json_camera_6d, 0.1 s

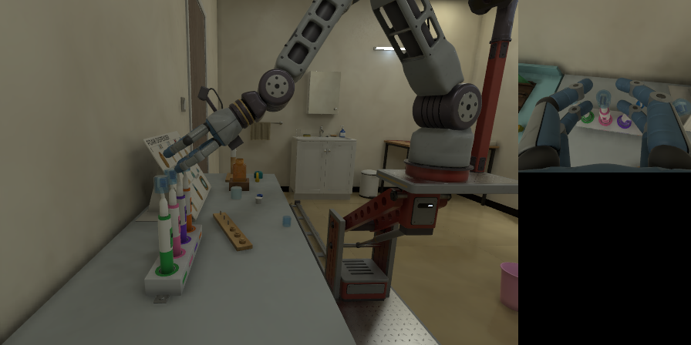R -173 -31 579, -82 57 -5, -19 -20 96, 31, tips 19 -24 147, 18 23 146, -18 26 146, -18 -27 146. Camera 347, 2 -98 -21
{"arm": {"position": [-0.173, -0.031, 0.579], "rotation": [-0.536, -0.798, -0.274, -0.192, -0.201, 0.961], "gripper": 0.031, "thumb": [0.019, -0.024, 0.147], "index": [0.018, 0.023, 0.146], "middle": [-0.018, 0.026, 0.146], "ring": [-0.018, -0.027, 0.146]}}

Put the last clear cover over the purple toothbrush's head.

{"arm": {"position": [-0.134, -0.039, 0.604], "rotation": [-0.532, -0.794, -0.293, -0.226, -0.200, 0.953], "gripper": 0.031, "thumb": [0.019, -0.024, 0.147], "index": [0.018, 0.024, 0.146], "middle": [-0.018, 0.026, 0.146], "ring": [-0.018, -0.027, 0.147]}}
